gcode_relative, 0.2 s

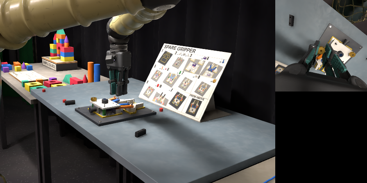R 557 -231 126, 0 -1 -100, -16 99 -1, 19. Base. Camera -122 -1125 408, 63 73 -25, 76 -65 2

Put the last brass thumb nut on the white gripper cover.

G91 G1 X-14.7 Y30.9 Z-3.0 A0.0 B-0.4 C14.0 S0.3
